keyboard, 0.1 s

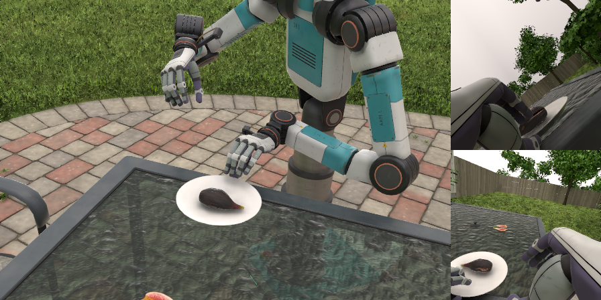R -50 546 1264, 33 82 -47, -52 -25 -81, 53, tips 15 14 122, 21 82 123, 4 82 123, -13 82 119, -28 84 106. L 62 692 1157, -41 67 -62, 37 74 56, 25, tips 15 -27 122, 21 -67 123, 4 -67 122, -13 -67 119, -28 -70 108. Camera 732, 3 48 88, 100 -7 0

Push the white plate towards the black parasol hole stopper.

L> d2 r12 w2 k1 x4
